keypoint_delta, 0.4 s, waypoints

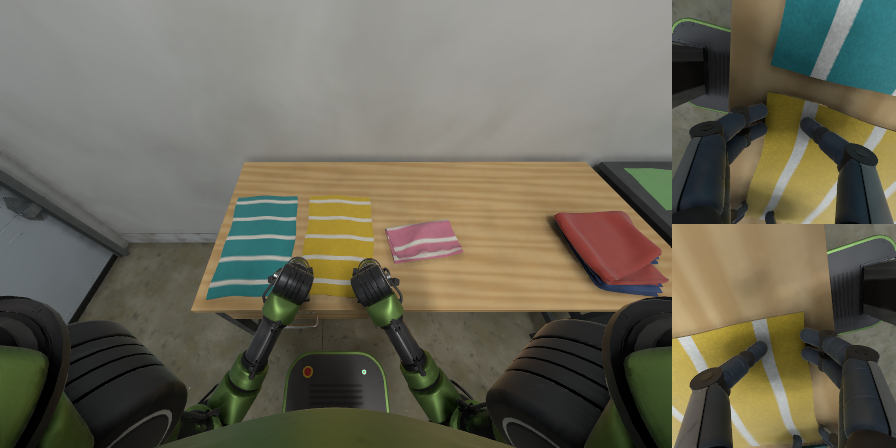R 93 716 251, 0 100 0, -18 0 -98, 36, tips 0 -27 146, 12 26 146, -12 26 146. L -107 716 256, 0 100 0, -14 0 99, 35, tips 0 27 145, 12 -26 147, -12 -26 147. Base. Head 0 54. Camera 1535, 0 81 58, 100 0 0

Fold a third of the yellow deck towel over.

R501503501498501492501501508t500505500i500496501m500495501 L499502502502499495500499504t500495498i500505499m500504499 E499500
